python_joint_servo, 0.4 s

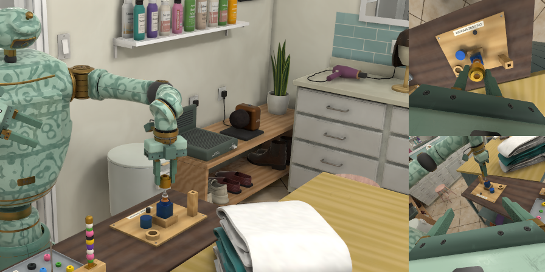R joints 59 42 -31 143 -130 81 2, 399 -53 270, 38 82 -43, 88 -47 -12, 110. L joints 99 32 -81 68 -135 121 161, 606 239 142, 0 0 -100, 22 97 0, 34. Torso joints 290. Camera 1917 -621 822, -75 57 -33, 59 80 4
right.servo_j([1.033, 0.736, -0.535, 2.493, -2.264, 1.412, 0.034])
right.gripper.move(0.110)
left.servo_j([1.734, 0.558, -1.422, 1.187, -2.351, 2.119, 2.813])
left.gripper.move(0.034)
torso.move(0.290)

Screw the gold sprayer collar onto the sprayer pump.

left.servo_j([1.723, 0.555, -1.420, 1.179, -2.353, 2.110, 2.826])
left.gripper.move(0.028)
